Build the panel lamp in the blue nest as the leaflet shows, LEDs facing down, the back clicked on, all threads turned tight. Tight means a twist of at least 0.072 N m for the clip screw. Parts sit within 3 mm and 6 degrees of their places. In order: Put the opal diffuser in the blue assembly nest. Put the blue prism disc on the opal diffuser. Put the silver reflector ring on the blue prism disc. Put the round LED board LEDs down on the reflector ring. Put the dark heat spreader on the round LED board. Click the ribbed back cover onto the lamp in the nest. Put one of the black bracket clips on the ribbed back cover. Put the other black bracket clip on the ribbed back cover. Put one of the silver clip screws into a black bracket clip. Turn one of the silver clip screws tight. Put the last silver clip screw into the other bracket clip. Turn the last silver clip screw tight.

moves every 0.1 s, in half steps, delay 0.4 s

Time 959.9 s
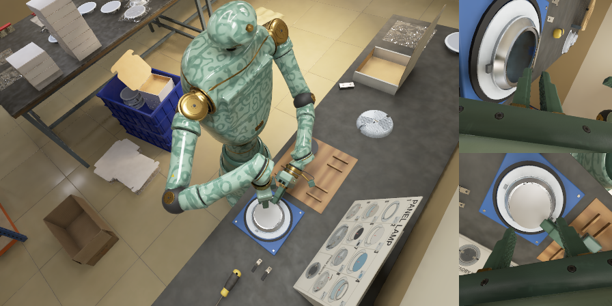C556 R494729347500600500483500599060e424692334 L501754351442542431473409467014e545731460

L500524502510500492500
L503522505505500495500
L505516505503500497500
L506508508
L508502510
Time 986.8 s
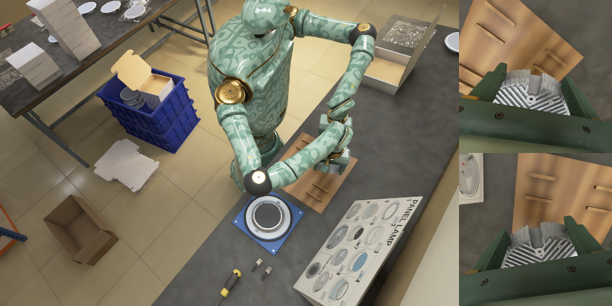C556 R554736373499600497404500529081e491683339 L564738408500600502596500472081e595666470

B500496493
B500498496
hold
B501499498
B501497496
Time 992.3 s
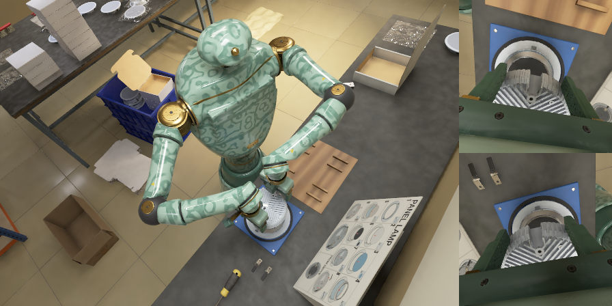C556 R483736327499600498424500566081e411683323 L506738355501600502576500435081e559666399

R507562522 L496560499
R506570520 L497566497
R505568515 L495564495
R505552513 L495548493
R505536513 L495532493
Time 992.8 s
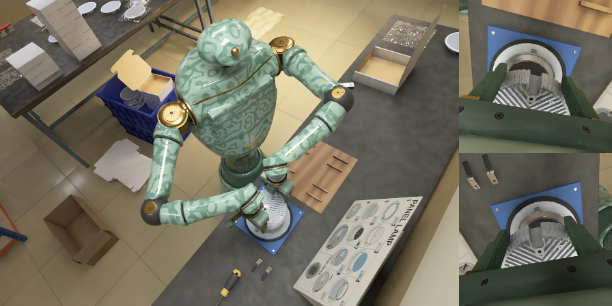C556 R483742328499600498424500566081e411687323 L507744356501600502576500435081e560670399

R505518513 L495514493
hold
hold
R505514515503494497500 L495510495496498501500
R505528515503492497500 L495524497496496501500
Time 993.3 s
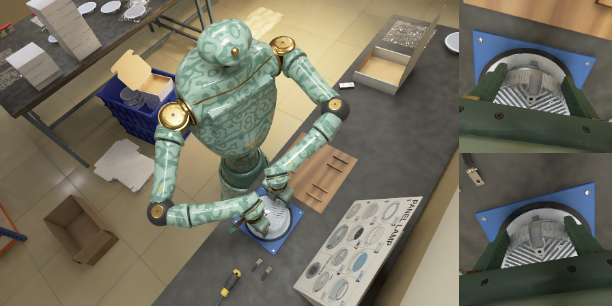C556 R483758328499600498425500566081e412696326 L507759357501600502576501435081e559680400

R505530515 L493524496
R505524515 L495518495
R505518515 L495512493
R505514513 L495508493
R505510513 L496506491
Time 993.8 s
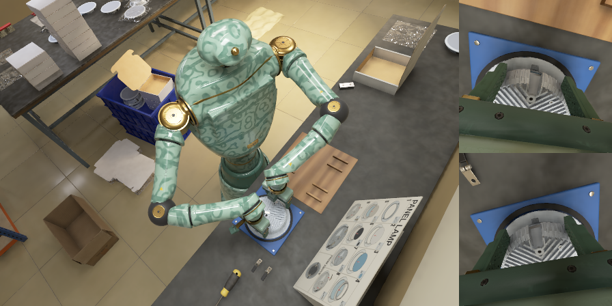C556 R483761329499600498424501565081e412698326 L507763357501600502577500436081e558683400

R505510513 L496508491
R505512513 L496510491
R505514513 L496512491
R505514513
hold
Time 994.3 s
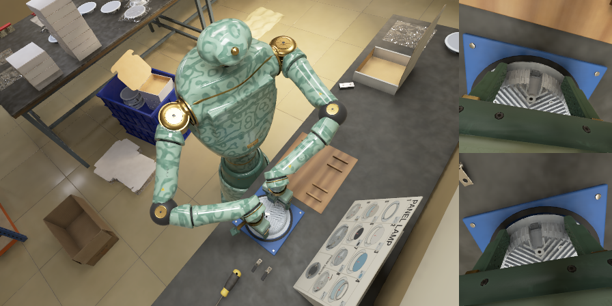C556 R484766329499600498423501564081e412700327 L506766358501600502577501436081e557685400

hold
R505506513 L496506491
R505502513 L495502493
R505496513 L497498493
R505492515 L497494493
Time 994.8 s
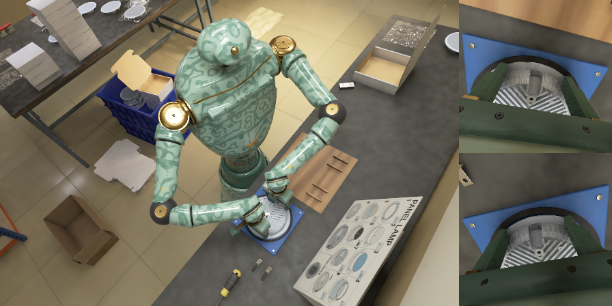C556 R484766329500600497423502564081e412700328 L506767358501600502577501436081e558686400

hold
hold
R505498513
hold
hold
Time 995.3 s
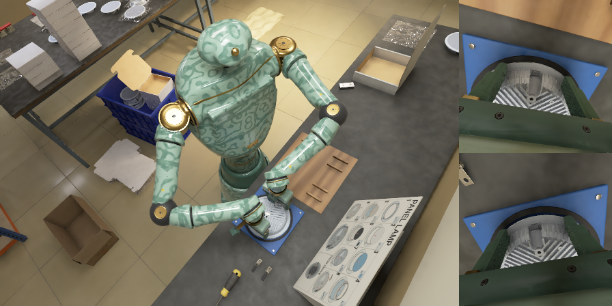C556 R484765329500600497423502564081e412700327 L507767358501600502577500436081e558685400

R508498512504490499500 L493496494496492501500
R510500510504486499500 L491496496496488501500
R510502510506488499500 L493498496496488501500
R506504512506490499500 L495502497
R501502506 L500502502
R494498499 L506498510498496502500
R490484491 L511486517
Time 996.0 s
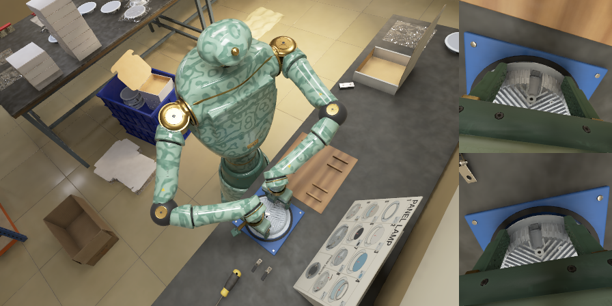C556 R484765328499600497420501560081e413700327 L506767358501600502580500440081e557685400

R487468485 L512468519
R487446485500498498500 L511446517
R489432487 L509432514
R494440492 L506440512
R497458495 L505458507
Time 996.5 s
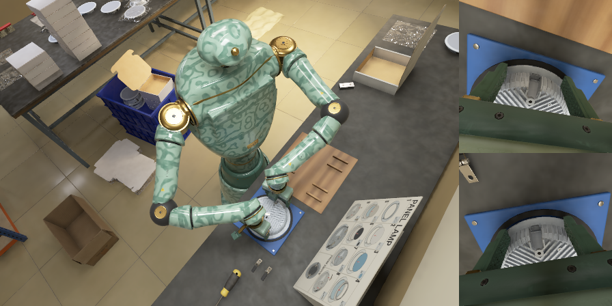C556 R483765327500600500419500558080e411699327 L507766360501600501581500442080e560684401

R498480498 L503480505
R498494498
hold
hold
L500498500
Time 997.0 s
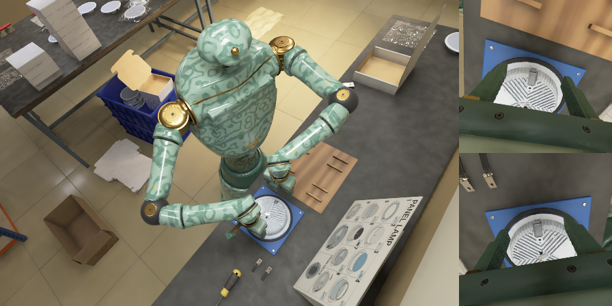C556 R481750324501600500418501557080e408692325 L509751363501600500582500442080e565673403

hold
R501498494495502503495
R504496482488502509500
R510504463475504519495
R518520440462508530500
R520534431455510535495
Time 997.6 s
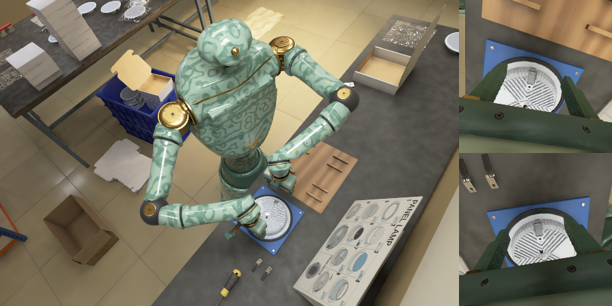C556 R481750323500600499418500557078e408691325 L510751363501600500582500442080e565673403

R519538433456508533500
R514536446463506527495
R508528465476502517500
R504518484486500507495
R501508496493500503500
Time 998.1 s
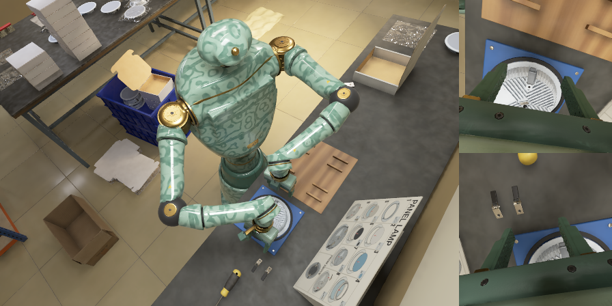C556 R485755310476593472422499563065e423691323 L510751363501600500582500442080e565673403

R500502500498500500495
hold
R500500502500500500495
hold
R500506498500500500495
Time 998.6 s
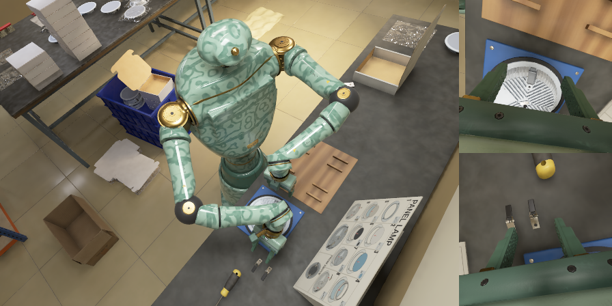C556 R486760303465584459423500564050e435694325 L509751363501600500582500442080e565673403

R499516496500498500500
R497528493500498500495
R494536490500498500500
R492534490500498500495
R494524492
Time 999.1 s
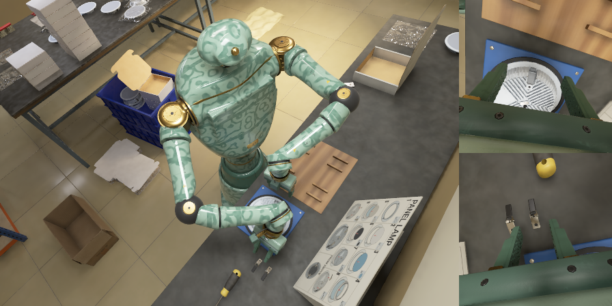C556 R486762303465584459423500564040e435696326 L510751363501600500582500442080e565673403

R497516497498500500496
R497512497
R498508500
hold
hold
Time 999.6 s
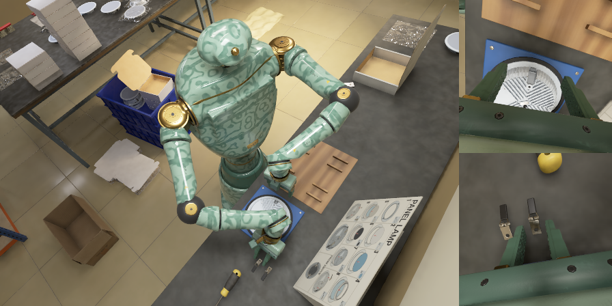C556 R485770300465584458423500563026e435700327 L509751363501600500582500442080e565673403

R498504500
R498502500
hold
hold
R498502500500500500495
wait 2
R498502500500500500495
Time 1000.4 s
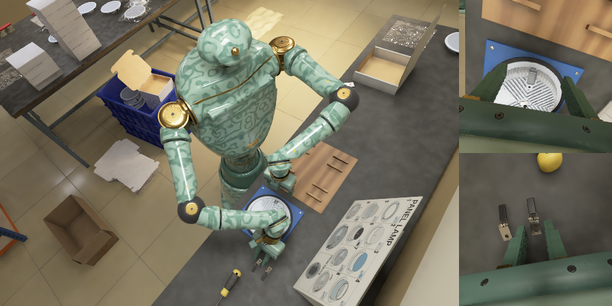C556 R485770300465584458423500563026e435700328 L509751363501600500582500442080e565673403

hold
R498502500500500500495
hold
R498502500500500500496
hold
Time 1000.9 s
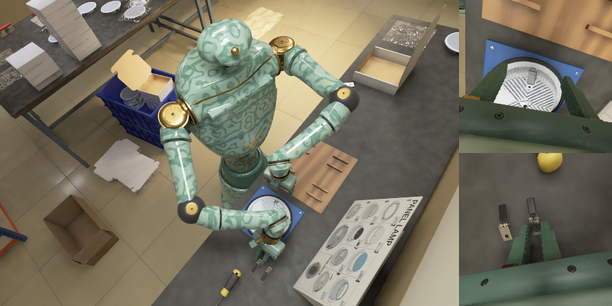C556 R485770300465584458423500563017e435700328 L510751363501600500582500442080e565673403

hold
hold
hold
R498488500
R498474500500502498500
R500452500500504498500
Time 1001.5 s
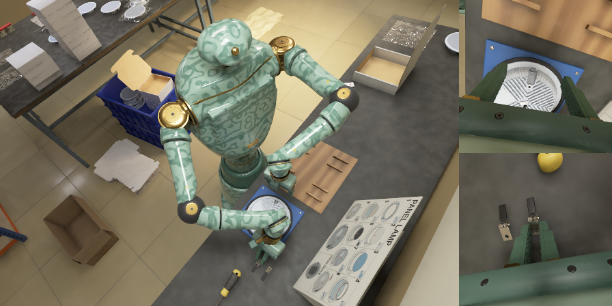C556 R485770300465584458423500563014e435700328 L510751363501600500582500442080e565673403

R501438506502502498500
R501436531512502492500
R503442560524502483500
R502458589535500473500
R504474608542500467500
R505488606542500467500
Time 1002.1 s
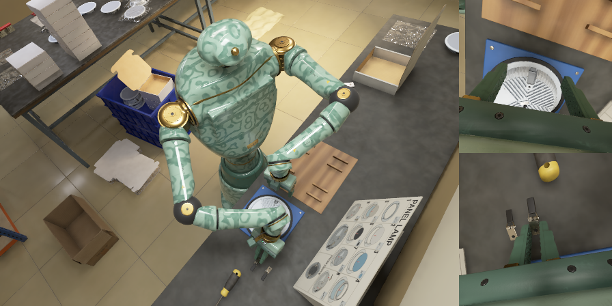C556 R485761301466585459423501564014e433695325 L510751363501600500582500442080e565673403

R506498592537500472500
R504508564527500481500
R504512538515500489500
R502510519508500494500
hold
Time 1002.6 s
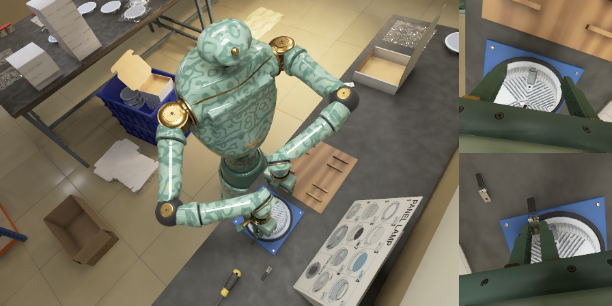C556 R486752323489598486423501564014e420691323 L509751363501600500582500442080e565673403

hold
hold
hold
hold
R498500502
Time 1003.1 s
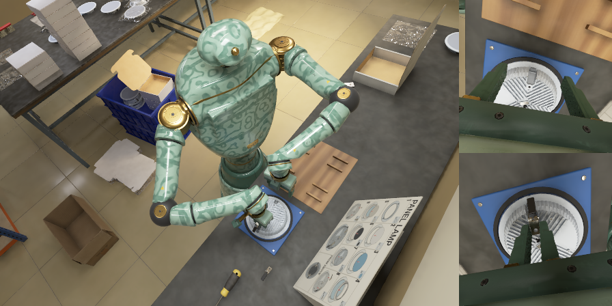C556 R487754333500600500423500564014e415694325 L510751363501600500582500442080e565673403

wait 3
R504510501500496500500
R510520502500492500500
R508524502500492500500
R506526501500494500500
R502520500
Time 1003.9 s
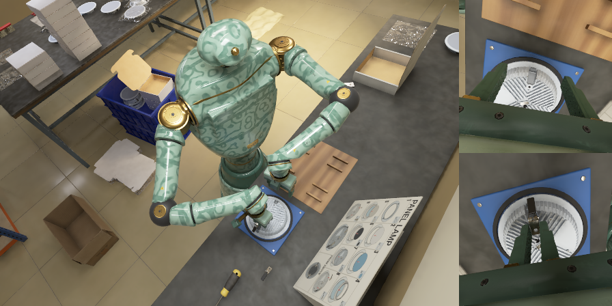C556 R487754333500600500423500564014e414694325 L509751363501600500582500442080e565673403

R500514500
hold
hold
R500502500500500500497
R500502500
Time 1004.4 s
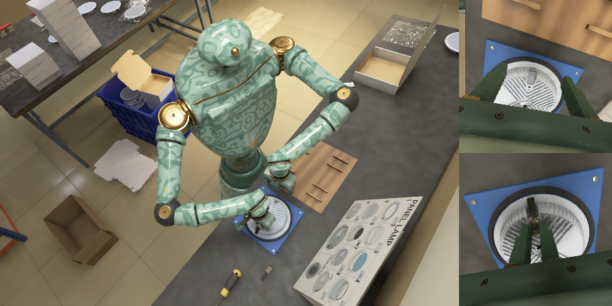C556 R488760333499600500420500560014e416698326 L509751363501600500582500442080e565673403

R500502500500500500497
hold
R500500500
hold
hold
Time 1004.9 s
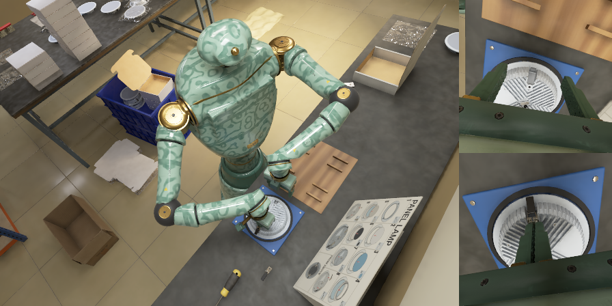C556 R488760333500600500420500560000e416698326 L509751363501600500582500442080e565673403

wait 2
R500490502
R500480502
R500468500
R500460500
R500462500
R500472500
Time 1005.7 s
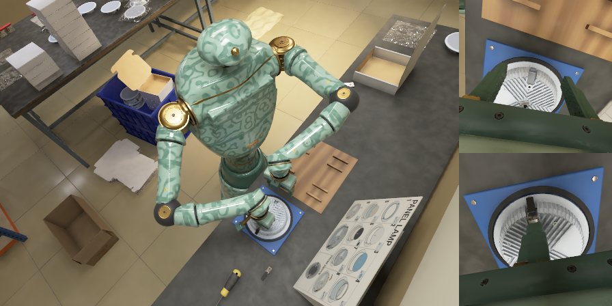C556 R488758333500600500420500560000e416697326 L510751363501600500582500442080e565673403

R500484502
hold
hold
hold
R501494494498512502526
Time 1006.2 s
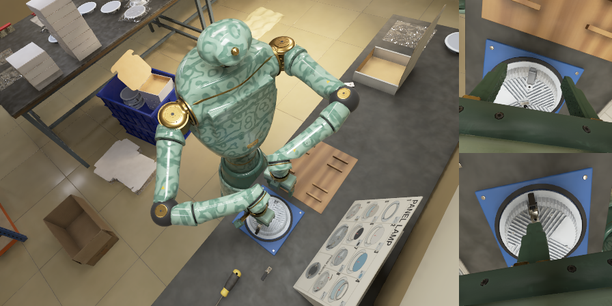C556 R488750333500600500420500560000e416693324 L510751363501600500582500442080e565673403

R503488488495530503500
R504490480493550505500
R506494475489566504500
R505498468485578503500
R506500464481586502500
R508502463479590501500
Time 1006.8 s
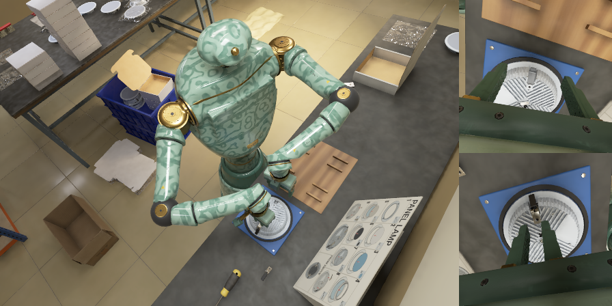C556 R488749331498600498427500568026e417691324 L509751363501600500582500442080e565673403

R508504465478590499500
R506504464476590497500
R506506464475588494500
R506508463473588492500
R506508464472588489500
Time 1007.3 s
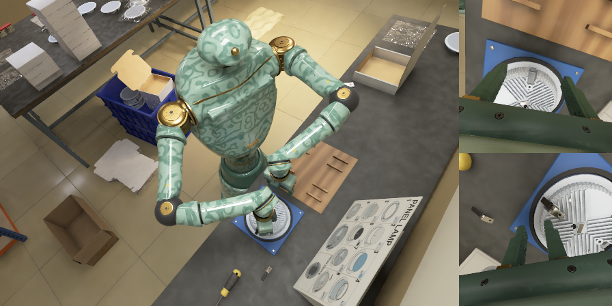C556 R490749322489599487501513599026e425685322 L509751363501600500582500442080e565673403

R506508464468586487500
R506510464466586486500
R508510465467586484500
R508512465465582482500
R506514464462582479500
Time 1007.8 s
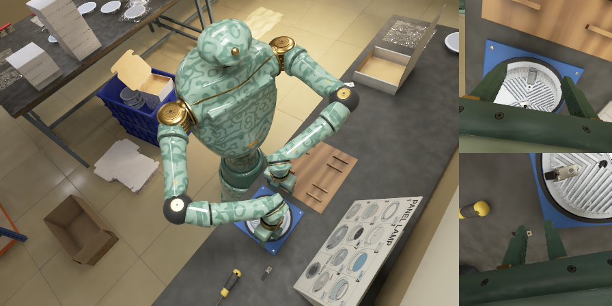C556 R492751313481595477568530567026e432682322 L510751363501600500582500442080e565673403

R506516466460580479500
R505516468464572479500
R506518473468562480500
R504518480475546484500
R503516488482528488500
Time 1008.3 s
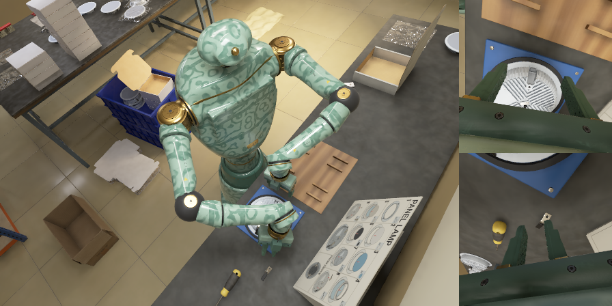C556 R494755302471590466596526487026e441682324 L510751363501600500582500442080e565673403

R501510494491512494500
hold
R500500502500500500500
hold
R500500502
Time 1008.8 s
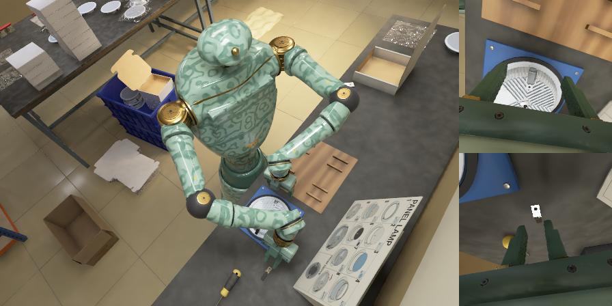C556 R495760296465584459577501436026e448685326 L510751363501600500582500442080e565673403

R496516499
R495532495500498500500
R494536492
R494532492
R494526492
R495516495
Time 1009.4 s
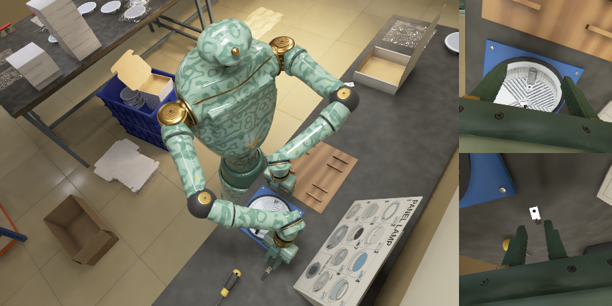C556 R495762295465584459577500436026e448686327 L510751363501600500582500442080e565673403

R498508500
hold
hold
R500500502500500500495
hold
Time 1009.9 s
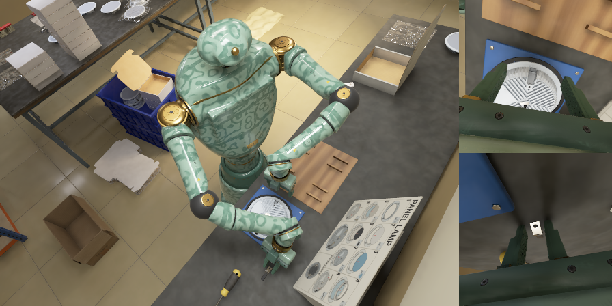C556 R493770293465584459577501436026e448691328 L510751363501600500582500442080e565673403

R500500500500500500495
hold
R498500500500500498495
hold
R498500500500500500496
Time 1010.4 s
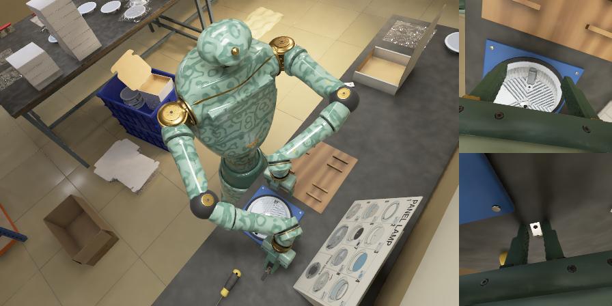C556 R493770293465584458577500436017e448691328 L510751363501600500582500442080e565673403

hold
R500500502500500500496
hold
hold
R500486500 L510488509500498500500
R500466500500498500500 L527476518500496500500
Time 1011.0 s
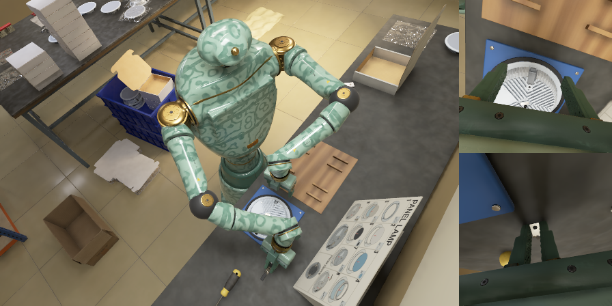C556 R493770293466584458577500436014e448691328 L510751363501600500582500442080e565673403

R502442500 L548466531500494500500
R501430506503492503500 L567462546500490500500
R504440528518466512500 L584458556500486500500
R505460548532440522500 L593460562500486500500
R509474558539426525500 L600462566502486500500
R509484559539422525500 L600464566502484500500
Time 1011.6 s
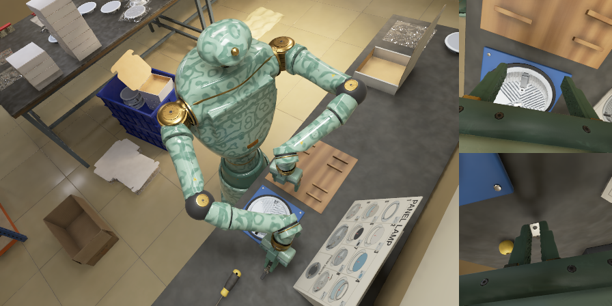C556 R493762293467584458578500438014e446687326 L517745368501600500584500445080e571669407

R509488559538418521500 L602466566500484498500
R509490559537418519500 L602470566502486498500
R509492561535416518500 L603472569502484498500
R509494561533414518500 L603474569502484498500
R509496561532414513500 L595480562502486498500
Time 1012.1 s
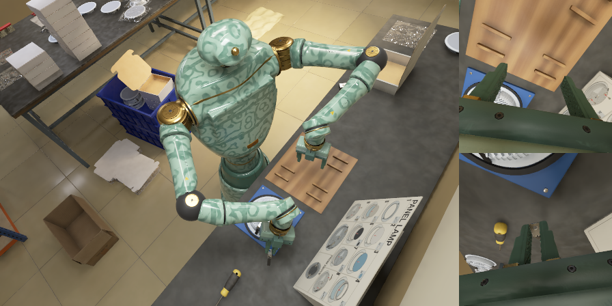C556 R496753307474590466596527498014e441681323 L543735384500600499591500458080e590660432

R509496561530414511500 L582488554502488498500
R509496559526412510500e491524502 L561498540500490498500
R509498559525412508500 L539506527
R509500559525412506500 L520506513502498498500
R509500559524412503500
